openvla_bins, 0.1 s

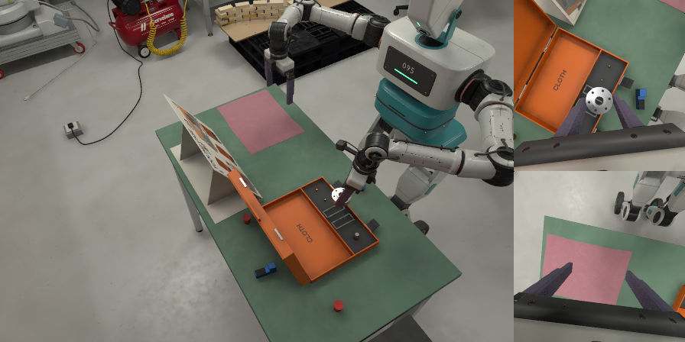R 89 -315 1470, 5 63 77, 54 63 -56, 128. L 278 77 1198, -16 55 82, 42 -71 56, 62. Base. Camera 1087, -5 -63 -77

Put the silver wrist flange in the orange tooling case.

128 128 128 128 128 128 255 135 143 115 128 123 123 105 128 128 128
